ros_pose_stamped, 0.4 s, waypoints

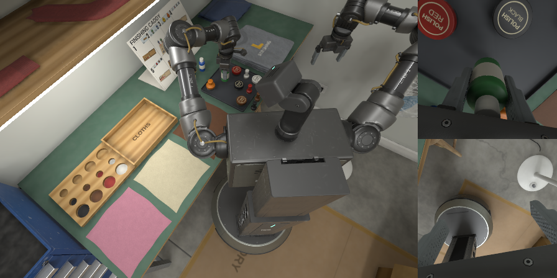R 517 -291 197, 0 0 -100, 10 -100 0, 110. L 574 165 80, 0 -1 -100, -98 20 0, 41. Base. Camera -256 241 958, 45 2 -89, -3 -100 -4
right_pose: {position: {x: 0.5165, y: -0.2907, z: 0.1973}, orientation: {x: 0.999, y: 0.048, z: -0.002, w: 0.000}}
right_gripper: {position: 0.1100}
left_pose: {position: {x: 0.5736, y: 0.1654, z: 0.0796}, orientation: {x: 0.632, y: -0.775, z: 0.001, w: 0.004}}
left_gripper: {position: 0.0413}
base: {forward: 0.0000, left: 0.0000, turn_left: 0.000}

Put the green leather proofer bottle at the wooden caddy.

right_pose: {position: {x: 0.5163, y: -0.2907, z: 0.1973}, orientation: {x: 0.999, y: 0.048, z: -0.002, w: 0.000}}
left_pose: {position: {x: 0.5704, y: 0.1566, z: 0.1316}, orientation: {x: 0.663, y: -0.748, z: -0.002, w: 0.004}}
left_gripper: {position: 0.0355}
base: {forward: -0.0001, left: -0.0001, turn_left: 0.000}
